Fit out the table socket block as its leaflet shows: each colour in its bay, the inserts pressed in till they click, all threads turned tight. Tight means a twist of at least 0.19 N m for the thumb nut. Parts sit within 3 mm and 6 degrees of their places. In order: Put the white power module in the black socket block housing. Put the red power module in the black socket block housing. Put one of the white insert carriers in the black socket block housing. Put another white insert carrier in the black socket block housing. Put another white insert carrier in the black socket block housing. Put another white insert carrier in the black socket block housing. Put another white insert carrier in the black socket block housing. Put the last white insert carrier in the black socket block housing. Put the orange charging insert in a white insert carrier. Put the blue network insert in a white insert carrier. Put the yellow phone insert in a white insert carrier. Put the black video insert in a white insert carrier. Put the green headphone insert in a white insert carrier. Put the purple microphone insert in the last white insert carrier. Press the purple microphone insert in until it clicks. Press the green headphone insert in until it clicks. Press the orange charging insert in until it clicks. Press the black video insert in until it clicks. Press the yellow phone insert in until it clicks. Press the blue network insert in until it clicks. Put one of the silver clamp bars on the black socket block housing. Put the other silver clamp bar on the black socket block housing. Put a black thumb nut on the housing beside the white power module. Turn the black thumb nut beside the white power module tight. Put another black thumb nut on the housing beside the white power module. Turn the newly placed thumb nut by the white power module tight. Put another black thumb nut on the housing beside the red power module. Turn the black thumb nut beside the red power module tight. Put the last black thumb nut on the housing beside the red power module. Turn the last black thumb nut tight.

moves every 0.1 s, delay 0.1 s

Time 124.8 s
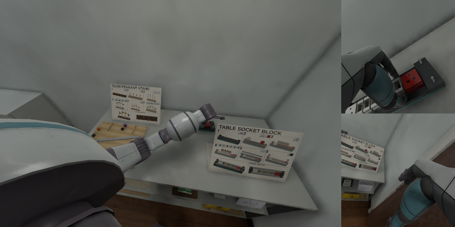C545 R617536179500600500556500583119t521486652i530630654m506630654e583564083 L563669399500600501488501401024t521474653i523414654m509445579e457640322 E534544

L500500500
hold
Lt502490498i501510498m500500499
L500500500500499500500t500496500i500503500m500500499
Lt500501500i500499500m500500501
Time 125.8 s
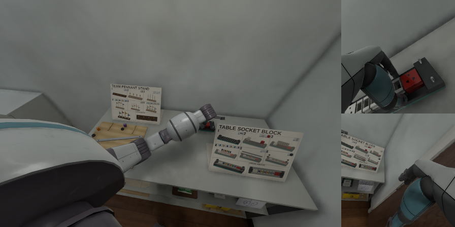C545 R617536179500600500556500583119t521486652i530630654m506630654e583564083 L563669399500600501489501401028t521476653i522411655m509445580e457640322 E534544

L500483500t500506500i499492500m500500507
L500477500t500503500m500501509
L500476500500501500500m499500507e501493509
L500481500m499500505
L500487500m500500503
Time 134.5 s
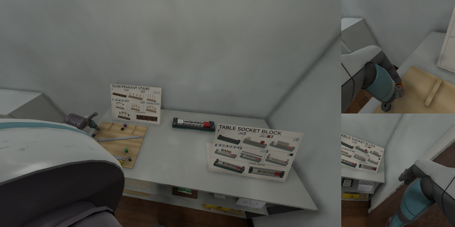C545 R617536179500600500556500583119t521486652i530630654m506630654e583564083 L359668389515597520577501436000t521457653i524428655m508446587e361620244 E534544

L517460502500506500500m500500496e486483503
L532461503500512500500e484480505
L548473504499519500500m500500496
L558484505499523499500
L561491506500525499500m500499497
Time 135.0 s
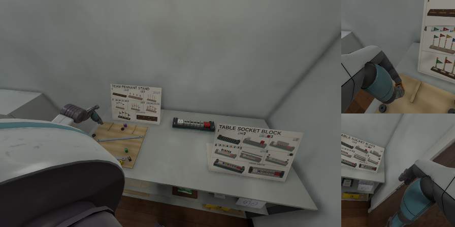C544 R617536180500600500556500583119t521486652i530630654m506630654e583564083 L379652390519597515557502418000t521457653i524428655m509446581e354612248 E534544

L562494506500525499500e489484519
L563494506499525499500
L564494505499525499500
L563495505500525499500
L563495506500525499500e493481538
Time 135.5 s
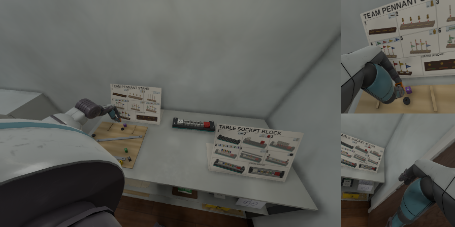C545 R617536179500600500556500583119t521486652i530630654m506630654e583564083 L413649392523597505514501401000t521457653i524428655m509445580e349604262 E534544

L564494506500525499500e493476544
L564494506500525499500e497476549
L564494505499525498500
L564494506499525498500
L564494506500525499500
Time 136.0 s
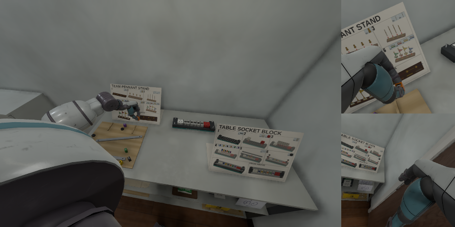C545 R617535179500600500556500583119t521486652i530630654m506630654e583564083 L448645394522597493468500405000t521457653i524428655m509445580e348590289 E534544

L555495505500521499500
L538496504500515498500e509470541
L526498503500511498500e508476530
L523498502500509499500e508478527
L523499502500508499500t503486496m500499499e510477528
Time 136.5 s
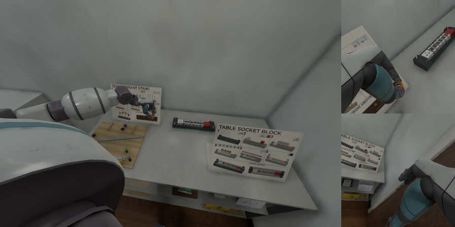C545 R618536180500600500556500583119t521486652i530630654m506630654e583564083 L469644396519597487442500418001t521457653i524428655m509445580e353574313 E534544

L523499503500508499500e511475528
L521499503500508499500e512495519
L519501503500508499500e512522508
L519501502500507499500e514537503
L519502500500507499500e516539502
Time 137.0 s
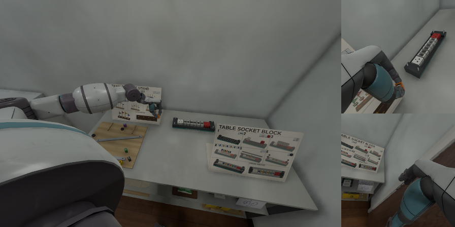C545 R617535179500600500556500583119t521486652i530630654m506630654e583564083 L480644397517597484431500428001t521457653i524428655m509444579e360576321 E534544

L519499502500507500500e518537502
L519501502500507500500e520536503
L524502502500509500500e526541505
L534506502500513500500e537543512
L543505503500516500500e544536520
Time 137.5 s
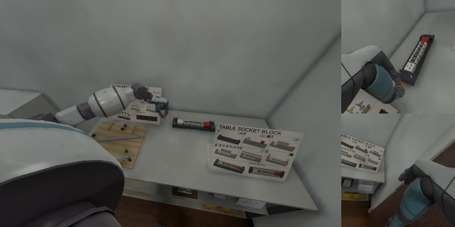C545 R617535179500600500556500583119t521486652i530630654m506630654e583564083 L491644398515597482421501438001t521457653i524428655m509444579e369593322 E534544

L549507504500519500500e551530525
L556510504501521500500e560529527
L561509504501522500500
L563510504500523500500
L561510504500523500500
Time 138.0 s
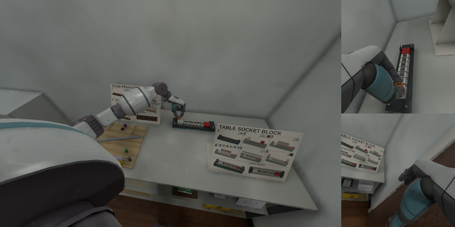C545 R617536179500600500556500583119t521486652i530630654m506630654e583564083 L520649400507597478404501473001t521457653i524428655m509444579e399611336 E534544

L558510503500522500500
L550509503501519500500
L541509502501515500500
L529509501501511500500
L517509500501507500500
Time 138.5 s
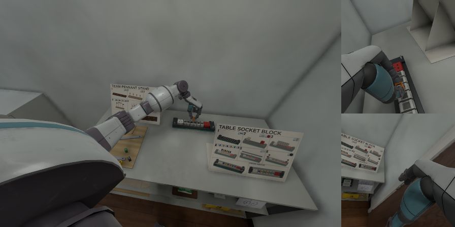C545 R617536179500600500556500583119t521486652i530630654m506630654e583564083 L548655401498597477401500510001t521457653i524428655m509444579e439614348 E534544

L507507501t504486496i502513496
L502503500500501499500
L500500500
hold
hold
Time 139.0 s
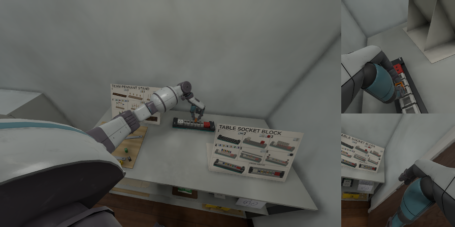C545 R617536179500600500556500583119t521486652i530630654m506630654e583564083 L550657402498597477401501514001t523457653i524428655m509444579e442614348 E534544

L499504500500498500500
L499507500500497499500
L499509499500497499500
L499508499
L500508500
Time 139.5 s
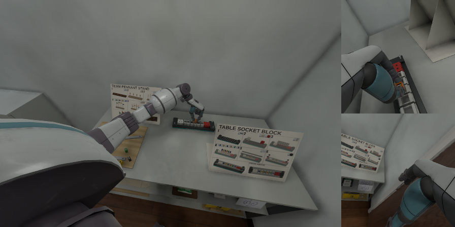C545 R617536179500600500556500583119t521486652i530630654m506630654e583564083 L550660401499597477401502510001t523457653i524428655m509444579e440616347 E534544

L501508500
L500508500
L500506500
L500503500
hold
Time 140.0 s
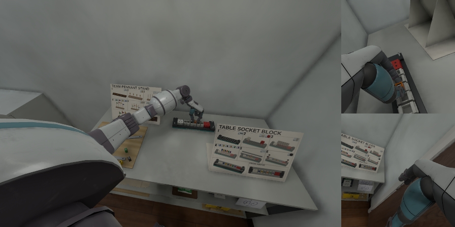C545 R617536179500600500556500583119t521486652i530630654m506630654e583564083 L550664401500597477401502510001t523457653i524428655m509444579e441617346 E534544

hold
hold
Lt501490497i501511497
L500500500499499500500t500496499i500504499
Lt500501500i500499500
hold
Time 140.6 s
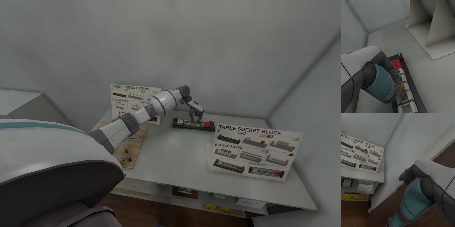C545 R617536179500600500556500583119t521486652i530630654m506630654e583564083 L550664401500597477400502509002t522458653i524427655m509444579e441617346 E534544

Lt501501500i500499500
L500498500
L500491500t501503500i500497500
L500483500500501500500t500507500i499492499m500502503
L500482500t499507500i499492499m500501504
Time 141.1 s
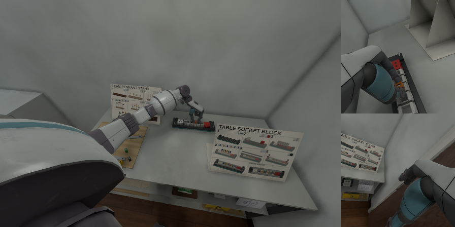C545 R617536179500600500556500583119t521486652i530630654m506630654e583564083 L550661401500597477400502509006t523461653i524424655m509444579e440616347 E534544

L500486500t499504500m500501509
L500493500500500500500m500499506
Lm500500504
Li500501500m500500503
L500500500m500500503
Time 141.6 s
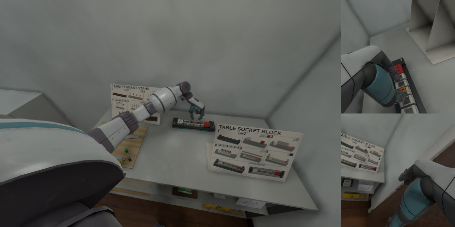C545 R617536179500600500556500583119t521486652i530630654m506630654e583564083 L550656401500597477401502510015t522466653i523417655m509445587e440615347 E534544

Lm500500503
Lm500500503e503505497
Le508512492
Lm500500502e511514490
hold
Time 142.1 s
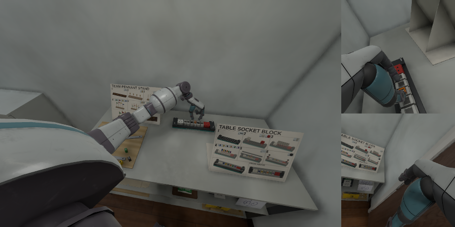C545 R617536179500600500556500583119t521486652i530630654m506630654e583564083 L550656401500597477401502510014t522466653i523418655m509445592e442618346 E534544

hold
hold
L490500496501500500500t500502500i500498500
L478500490
L463500483502498500500
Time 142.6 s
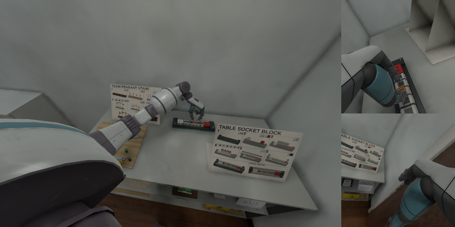C545 R617536179500600500556500583119t521486652i530630654m506630654e583564083 L547656400500597478400502510016t522467653i523417655m509445593e438620343 E534544

L452499478502498500500
L445499475502498499500
L443500474502498499500e438502473
L442500473501498500500
L442500473501497500500
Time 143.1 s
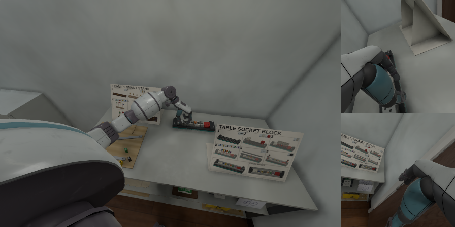C545 R617535179500600500556500583119t521486652i530630654m506630654e583564083 L520656387501599483400502506017t522468653i523416655m509445593e405622330 E534544

L443500475501498501500
L446501475501498501500
L450500478501498500500
L454500479501498500500
L457500481e462485469
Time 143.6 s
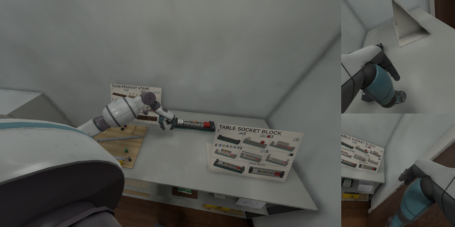C545 R617535179500600500556500583119t521486652i530630654m506630654e583564083 L491656374502599487400502501017t522468653i523416655m509445593e374610313 E534544

L457500480501499500500e475505458
L456501480501498501500e488524447
L453501478501498501500e495531440
L448501476502498501500e490518441
L444502474502498502500e480501443
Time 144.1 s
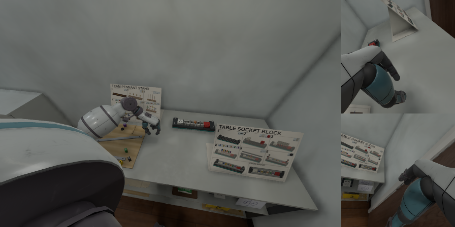C545 R617536179500600500556500583119t521486652i530630654m506630654e583564083 L466656363503599490400503498017t522468653i523416655m509445593e365619284 E534544

L443500474501498502500e479493446
L442500473501498501500
L442501474502498501500
L442501473502498502500
L442501473501497502500
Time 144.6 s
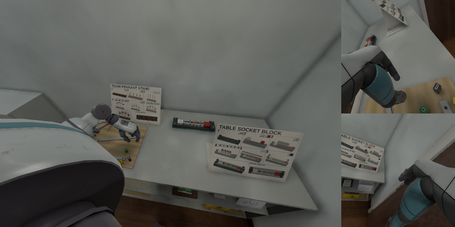C545 R617536179500600500556500583119t521486652i530630654m506630654e583564083 L438656350503600495400502494017t522468653i523416655m509445593e357616258 E534544

L441501473501497501500
L441502473502498501500
L443503474502498501500
L447506476501498501500
L455511479501498501500
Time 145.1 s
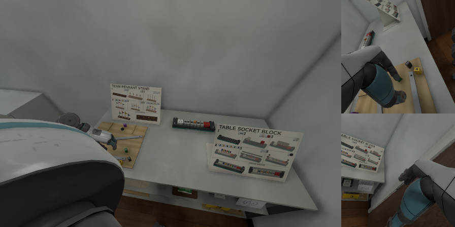C545 R617536179500600500556500583119t521486652i530630654m506630654e583564083 L406656336502600500401502490017t522468653i523416655m509445593e355610229 E534544

L466517484
L478519489500499501500
L489517495
L496512498
L500506500
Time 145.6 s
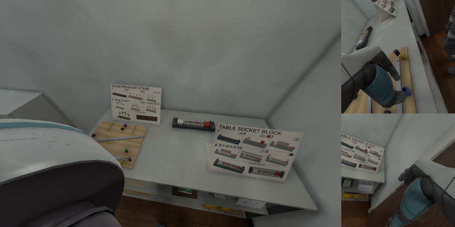C545 R617536179500600500556500583119t521486652i530630654m506630654e583564083 L390664328501600501401501487017t522468653i523416655m509445593e358608218 E534544

hold
hold
hold
hold
Le491487500
Le482473501
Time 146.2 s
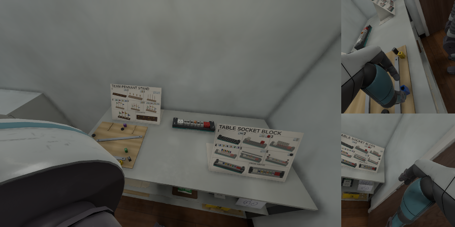C545 R617536179500600500556500583119t521486652i530630654m506630654e583564083 L390666328501600501401501487017t522468653i523416655m509445593e356607218 E534544

Le481470502
L499500499e483471502
Le488479502
hold
hold
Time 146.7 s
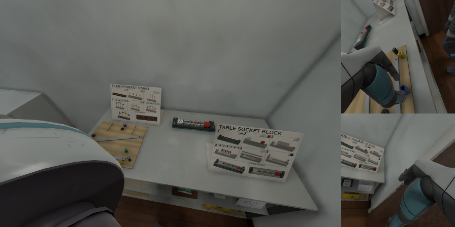C545 R617535179500600500556500583119t521486652i530630654m506630654e583564083 L390665328501600501401501487017t522468653i523416655m509445593e349594220 E534544

hold
hold
L500505500
L500510500
L500513500501499501500
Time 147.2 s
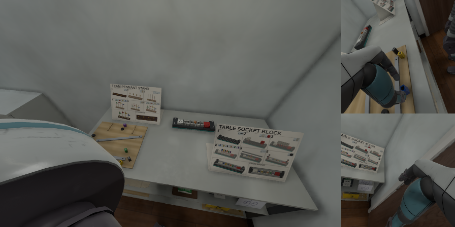C545 R617535179500600500556500583119t521486652i530630654m506630654e583564083 L390667328501600501401501487017t522468653i523416655m509445593e349595220 E534544

L500512500
L500509500500500500500
L500506501
hold
L500501500
